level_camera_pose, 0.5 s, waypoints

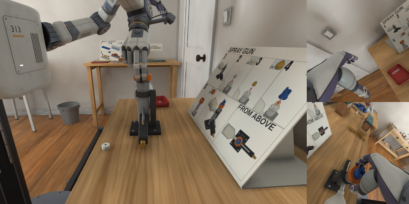R -34 91 546, 0 100 0, -5 0 -100, 57, tips 15 11 124, 24 83 125, 6 83 125, -10 41 66, -21 39 59. L 0 -103 926, 0 100 0, -100 0 -4, 96, tips 15 12 123, 21 -106 124, 4 -106 125, -13 -107 122, -28 -104 102. Camera 276, 0 31 95, 100 1 0
R491523386500600500495500400057t500500500i500500500m500500500r500500500l500500500 L500474481500600500400500496096t500500500i500500500m500500500r500500500l500500500

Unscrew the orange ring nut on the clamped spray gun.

R492523387500600500495500400033t501527495i499484498m500484497r500500497l500500498 L500474482
